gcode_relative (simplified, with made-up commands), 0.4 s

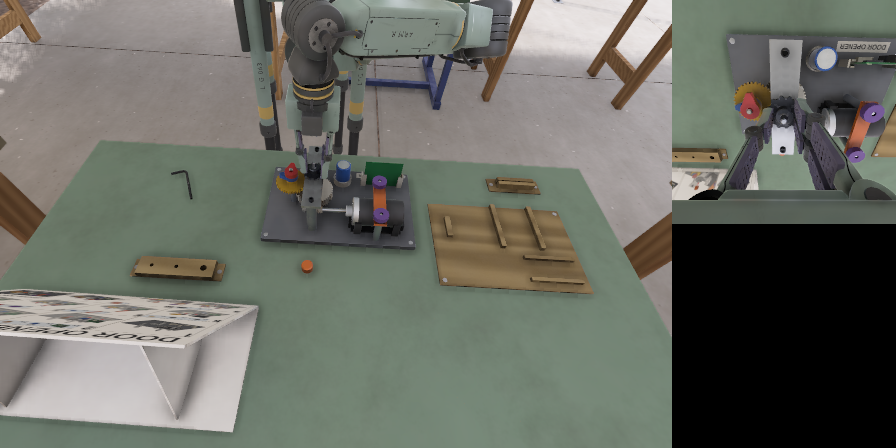R 547 -35 963, 1 -1 -100, 17 99 0, 26. Base. Camera 1026 -79 1411, -59 12 -80, 14 99 4

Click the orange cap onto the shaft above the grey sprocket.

G91 G1 X0.0 Y0.0 Z10.9 A-0.1 B0.0 C0.5 S28.9
